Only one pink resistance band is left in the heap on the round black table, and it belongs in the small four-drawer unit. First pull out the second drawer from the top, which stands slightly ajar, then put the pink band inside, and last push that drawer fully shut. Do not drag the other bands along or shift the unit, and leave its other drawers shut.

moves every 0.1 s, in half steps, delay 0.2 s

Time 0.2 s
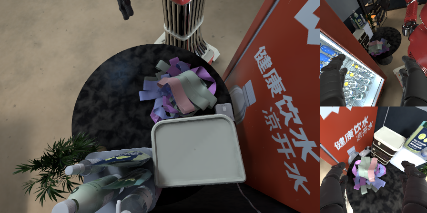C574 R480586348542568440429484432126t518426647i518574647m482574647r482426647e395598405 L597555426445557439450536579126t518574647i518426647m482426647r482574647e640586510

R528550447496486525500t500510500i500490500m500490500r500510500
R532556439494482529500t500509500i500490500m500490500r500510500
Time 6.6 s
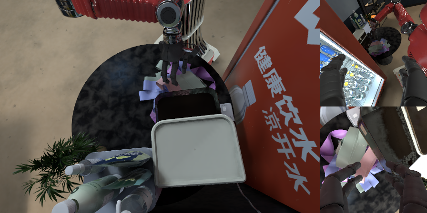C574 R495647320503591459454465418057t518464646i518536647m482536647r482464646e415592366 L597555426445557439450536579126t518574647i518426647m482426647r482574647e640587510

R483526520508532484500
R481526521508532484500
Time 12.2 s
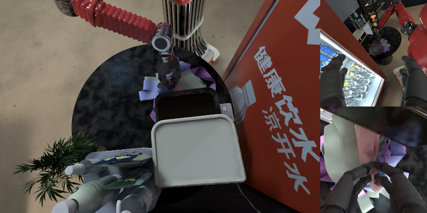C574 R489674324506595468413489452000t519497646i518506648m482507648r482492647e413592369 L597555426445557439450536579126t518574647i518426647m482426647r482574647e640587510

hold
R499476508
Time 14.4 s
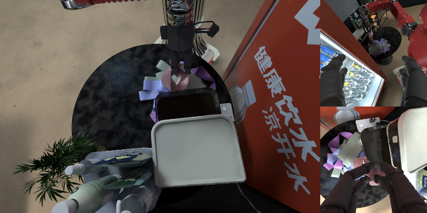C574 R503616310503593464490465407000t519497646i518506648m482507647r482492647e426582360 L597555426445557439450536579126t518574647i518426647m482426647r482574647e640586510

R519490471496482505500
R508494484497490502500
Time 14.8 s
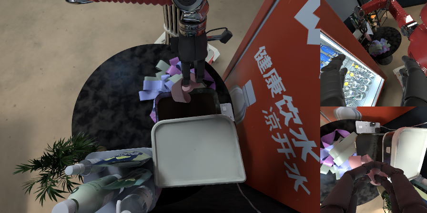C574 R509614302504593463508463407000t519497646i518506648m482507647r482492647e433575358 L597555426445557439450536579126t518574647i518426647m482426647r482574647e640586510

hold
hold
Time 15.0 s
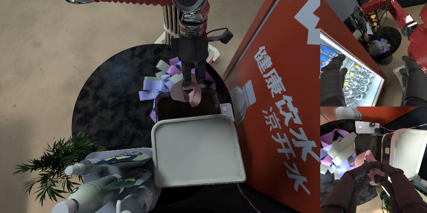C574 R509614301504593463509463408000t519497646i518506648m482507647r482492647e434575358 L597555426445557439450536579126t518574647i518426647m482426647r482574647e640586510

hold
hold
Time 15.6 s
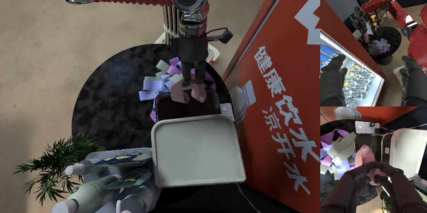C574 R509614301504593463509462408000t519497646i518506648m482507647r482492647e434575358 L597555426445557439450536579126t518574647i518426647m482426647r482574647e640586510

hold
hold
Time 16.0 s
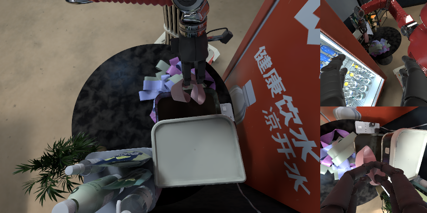C574 R509614301504593463509462408000t519497646i518506648m482507647r482492647e434575358 L597555426445557439450536579126t518574647i518426647m482426647r482574647e640586510

hold
hold
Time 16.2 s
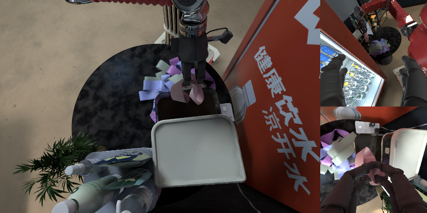C574 R509614301504593463509462408000t519497646i518506648m482507647r482492647e434575358 L597555426445557439450536579126t518574647i518426647m482426647r482574647e640586510

hold
hold
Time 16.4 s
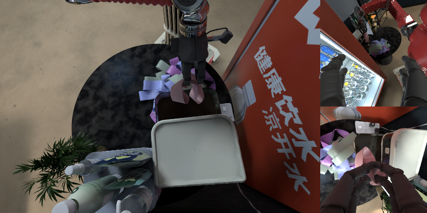C574 R509614301504593463509462408000t519497646i518506648m482507647r482492647e434575358 L597555426445557439450536579126t518574647i518426647m482426647r482574647e640586510

hold
hold
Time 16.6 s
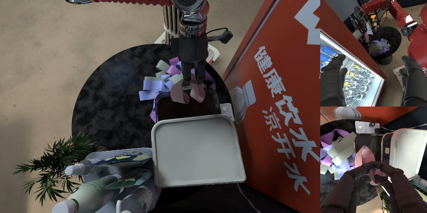C574 R509614301504593463509462408000t519497646i518506648m482507647r482492647e434575358 L597555426445557439450536579126t518574647i518426647m482426647r482574647e640586510

hold
hold
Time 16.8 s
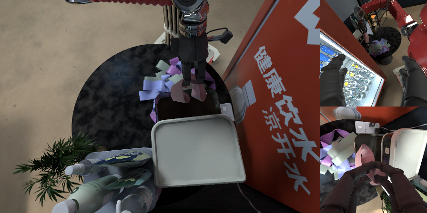C574 R509614301504593463509462408000t519497646i518506648m482507647r482492647e434575358 L597555426445557439450536579126t518574647i518426647m482426647r482574647e640586510

hold
hold
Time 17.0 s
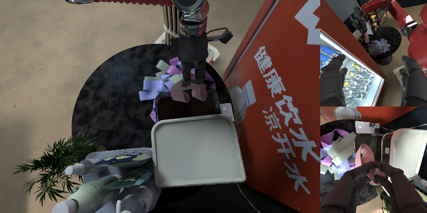C574 R509614301504593463509462408000t519497646i518506648m482507647r482492647e434575358 L597555426445557439450536579126t518574647i518426647m482426647r482574647e640586510

hold
hold
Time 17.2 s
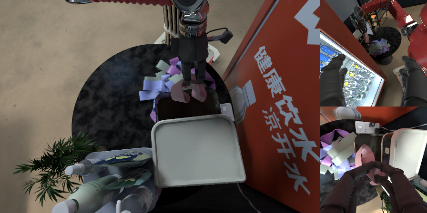C574 R509614301504593463509462408000t519497646i518506648m482507647r482492647e434575358 L597555426445557439450536579126t518574647i518426647m482426647r482574647e640586510

hold
hold
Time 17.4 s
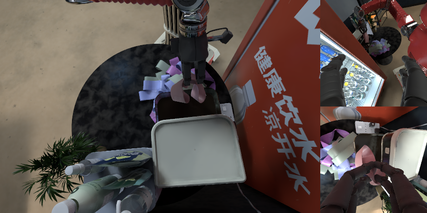C574 R509614301504593463509462408000t519497646i518506648m482507647r482492647e434575358 L597555426445557439450536579126t518574647i518426647m482426647r482574647e640586510

hold
hold
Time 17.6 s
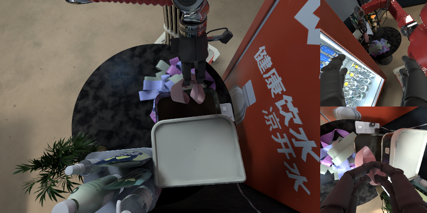C574 R509614301504593463509462408000t519497646i518506648m482507647r482492647e434575358 L597555426445557439450536579126t518574647i518426647m482426647r482574647e640586510

hold
hold
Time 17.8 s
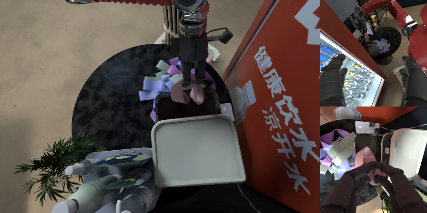C574 R509614301504593463509462408000t519497646i518506648m482507647r482492647e434575358 L597555426445557439450536579126t518574647i518426647m482426647r482574647e640586510

hold
hold
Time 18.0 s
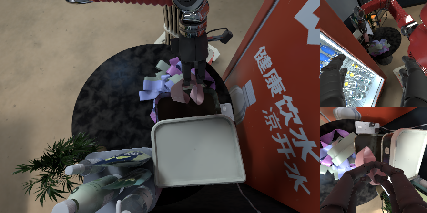C574 R509614301504593463509462408000t519497646i518506648m482507647r482492647e434575358 L597555426445557439450536579126t518574647i518426647m482426647r482574647e640586510

hold
hold
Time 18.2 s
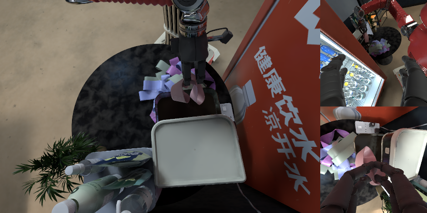C574 R509614301504593463509462408000t519497646i518506648m482507647r482492647e434575358 L597555426445557439450536579126t518574647i518426647m482426647r482574647e640586510

hold
hold
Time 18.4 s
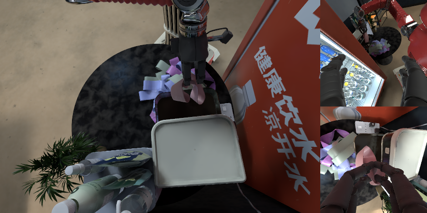C574 R509614301504593463509462408000t519497646i518506648m482507647r482492647e434575358 L597555426445557439450536579126t518574647i518426647m482426647r482574647e640586510

hold
hold
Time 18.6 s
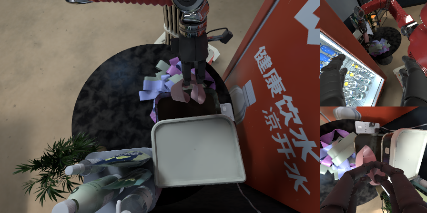C574 R509614301504593463509462408000t519497646i518506648m482507647r482492647e434575358 L597555426445557439450536579126t518574647i518426647m482426647r482574647e640586510

hold
hold
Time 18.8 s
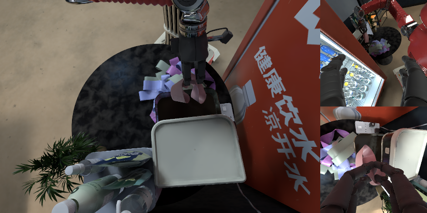C574 R509614301504593463509462408000t519497646i518506648m482507647r482492647e434575358 L597555426445557439450536579126t518574647i518426647m482426647r482574647e640586510

hold
hold
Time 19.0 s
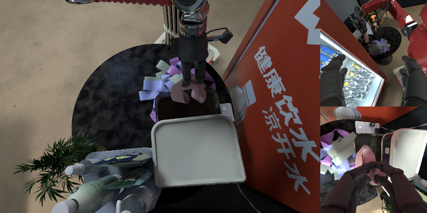C574 R509614301504593463509462408000t519497646i518506648m482507647r482492647e434575358 L597555426445557439450536579126t518574647i518426647m482426647r482574647e640586510

hold
hold
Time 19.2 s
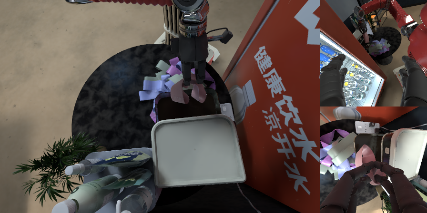C574 R509614301504593463509462408000t519497646i518506648m482507647r482492647e434575358 L597555426445557439450536579126t518574647i518426647m482426647r482574647e640586510

hold
hold
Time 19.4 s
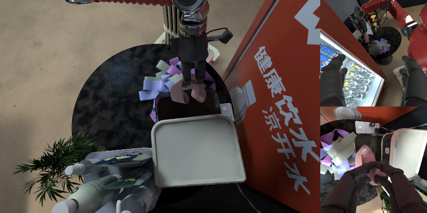C574 R509614301504593463509462408000t519497646i518506648m482507647r482492647e434575358 L597555426445557439450536579126t518574647i518426647m482426647r482574647e640586510

hold
hold
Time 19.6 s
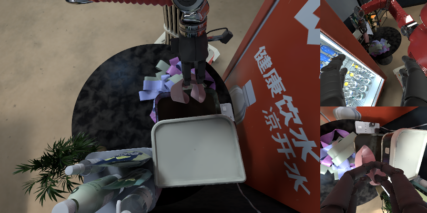C574 R509614301504593463509462408000t519497646i518506648m482507647r482492647e434575358 L597555426445557439450536579126t518574647i518426647m482426647r482574647e640586510

hold
hold
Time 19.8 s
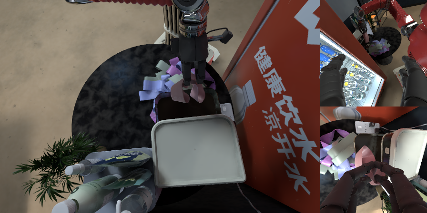C574 R509614301504593463509462408000t519497646i518506648m482507647r482492647e434575358 L597555426445557439450536579126t518574647i518426647m482426647r482574647e640586510

hold
hold
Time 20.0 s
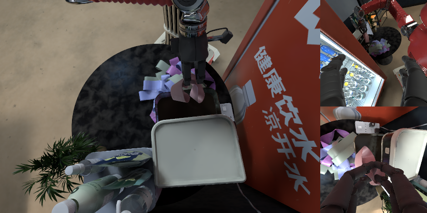C574 R509614301504593463509462408000t519497646i518506648m482507647r482492647e434575358 L597555426445557439450536579126t518574647i518426647m482426647r482574647e640586510

hold
hold
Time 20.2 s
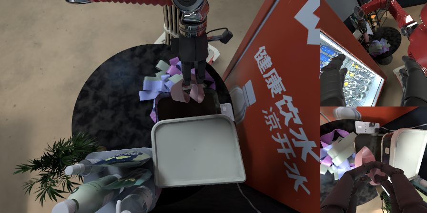C574 R509614301504593463509462408000t519497646i518506648m482507647r482492647e434575358 L597555426445557439450536579126t518574647i518426647m482426647r482574647e640586510

hold
hold
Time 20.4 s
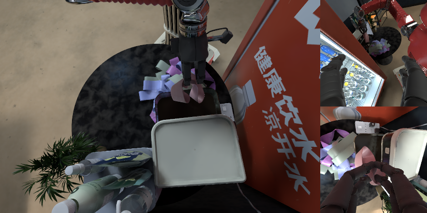C574 R509614301504593463509462408000t519497646i518506648m482507647r482492647e434575358 L597555426445557439450536579126t518574647i518426647m482426647r482574647e640586510

hold
hold
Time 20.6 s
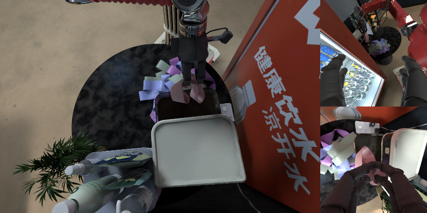C574 R509614301504593463509462408000t519497646i518506648m482507647r482492647e434575358 L597555426445557439450536579126t518574647i518426647m482426647r482574647e640586510

hold
hold
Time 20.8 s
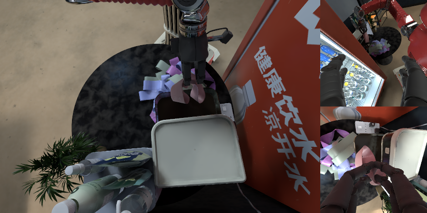C574 R509614301504593463509462408000t519497646i518506648m482507647r482492647e434575358 L597555426445557439450536579126t518574647i518426647m482426647r482574647e640586510

hold
hold
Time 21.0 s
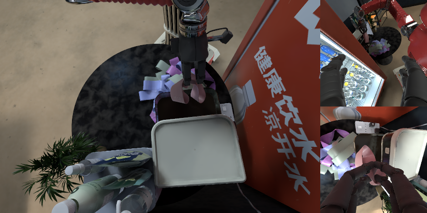C574 R509614301504593463509462408000t519497646i518506648m482507647r482492647e434575358 L597555426445557439450536579126t518574647i518426647m482426647r482574647e640586510

hold
hold
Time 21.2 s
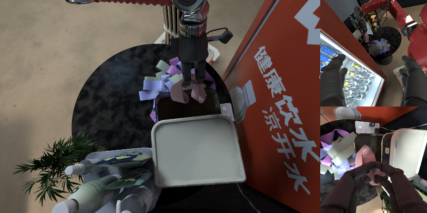C574 R509614301504593463509462408000t519497646i518506648m482507647r482492647e434575358 L597555426445557439450536579126t518574647i518426647m482426647r482574647e640586510

hold
hold
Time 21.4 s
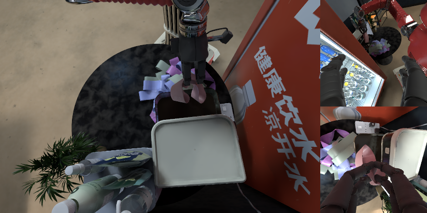C574 R509614301504593463509462408000t519497646i518506648m482507647r482492647e434575358 L597555426445557439450536579126t518574647i518426647m482426647r482574647e640586510

hold
hold
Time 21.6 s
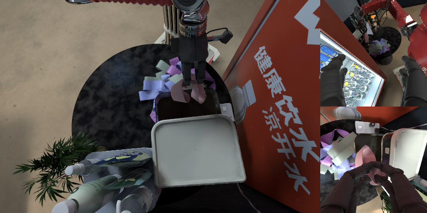C574 R509614301504593463509462408000t519497646i518506648m482507647r482492647e434575358 L597555426445557439450536579126t518574647i518426647m482426647r482574647e640586510

hold
hold
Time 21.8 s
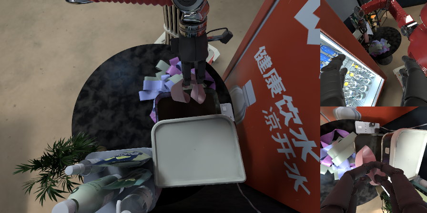C574 R509614301504593463509462408000t519497646i518506648m482507647r482492647e434575358 L597555426445557439450536579126t518574647i518426647m482426647r482574647e640586510

hold
hold
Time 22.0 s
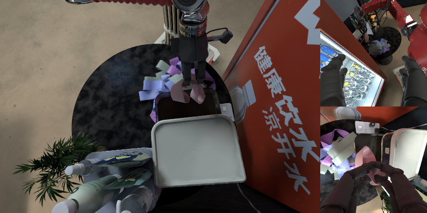C574 R509614301504593463509462408000t519497646i518506648m482507647r482492647e434575358 L597555426445557439450536579126t518574647i518426647m482426647r482574647e640586510

hold
hold
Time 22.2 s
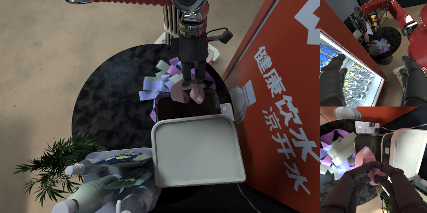C574 R509614301504593463509462408000t519497646i518506648m482507647r482492647e434575358 L597555426445557439450536579126t518574647i518426647m482426647r482574647e640586510

hold
hold
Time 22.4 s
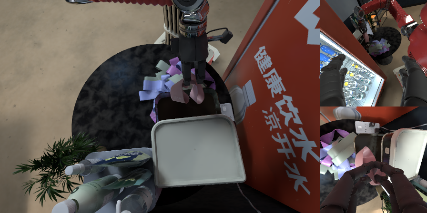C574 R509614301504593463509462408000t519497646i518506648m482507647r482492647e434575358 L597555426445557439450536579126t518574647i518426647m482426647r482574647e640586510

hold
hold
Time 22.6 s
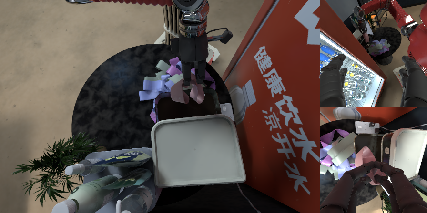C574 R509614301504593463509462408000t519497646i518506648m482507647r482492647e434575358 L597555426445557439450536579126t518574647i518426647m482426647r482574647e640586510

hold
hold
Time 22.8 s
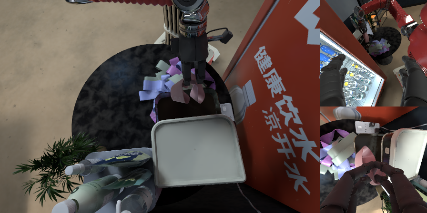C574 R509614301504593463509462408000t519497646i518506648m482507647r482492647e434575358 L597555426445557439450536579126t518574647i518426647m482426647r482574647e640586510

hold
hold
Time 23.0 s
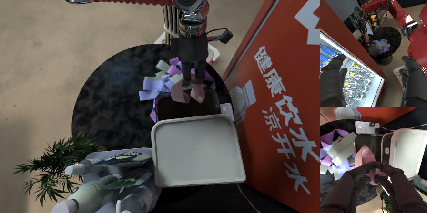C574 R509614301504593463509462408000t519497646i518506648m482507647r482492647e434575358 L597555426445557439450536579126t518574647i518426647m482426647r482574647e640586510

hold
hold
